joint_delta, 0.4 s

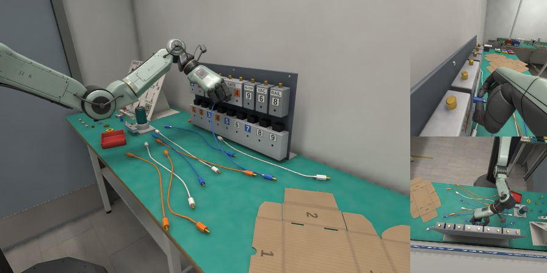R joints -25 46 72 -41 -94 97, 818 191 929, 48 14 -87, 29 -96 0, 0, tips 19 42 128, 24 69 131, 8 54 76, -14 52 67. Torso joints 528. Base. Camera 546 -690 1194, 19 89 -41, 97 -23 -5

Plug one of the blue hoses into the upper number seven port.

R499496511499492495501t500500499i500501500m500500500r500500500 B500500500
